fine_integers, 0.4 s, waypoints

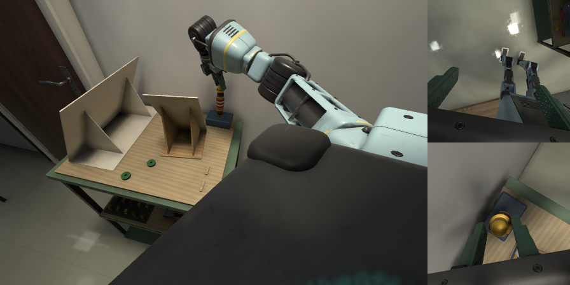R 564 -559 209, -9 -33 -94, -96 28 -1, 36. L 261 240 388, 0 0 -100, 0 -100 0, 110. Base. Head -46 46. Camera 115 -58 556, 49 -50 -71, -72 -70 0
56382,-55884,20940,17026,-22850,3076,3594,26063,23976,38810,31414,-7,-7,11000,0,0,0,-8001,7950

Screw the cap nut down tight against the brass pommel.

56315,-55956,20923,26299,-13355,4703,3594,26001,23982,38842,31418,-9,6,11000,-2,0,-1,-8000,7950
